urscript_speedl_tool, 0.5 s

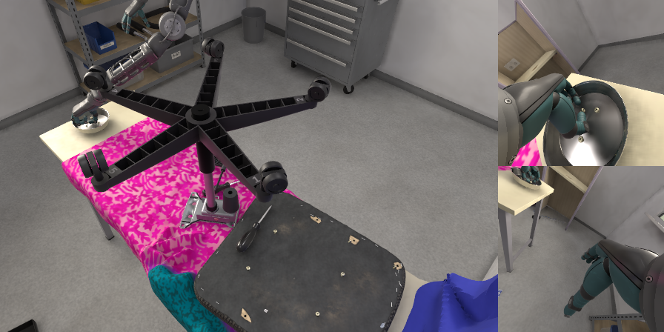R -582 886 1876, 0 100 0, -82 0 -58, 96, tips 15 -12 123, 21 106 124, 4 106 125, -13 107 122. L -691 1010 1235, -9 100 -2, 96 9 27, 8, tips 17 -31 107, 18 -63 108, 6 -43 73, -10 -40 65. Base. Camera 1023, 0 71 70, 100 0 0

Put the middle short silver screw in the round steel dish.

speedl(in_tool([0.000, 0.000, 0.000, 0.00, 0.00, 0.00]), a=5) # right
rq_move(0) # right
set_thumb([0.000, 0.000, 0.000]) # right
set_index([0.000, 0.000, 0.000]) # right
set_middle([0.000, 0.000, 0.000]) # right
set_ring([0.000, 0.000, 0.000]) # right
speedl(in_tool([0.028, 0.058, -0.148, 0.00, 0.00, 0.00]), a=5) # left
rq_move(227) # left
set_thumb([0.001, 0.002, 0.000]) # left
set_index([0.000, -0.002, 0.000]) # left
set_middle([0.000, 0.000, 0.002]) # left
set_ring([0.000, 0.000, 0.000]) # left
set_base([0.000, 0.000, 0.000])
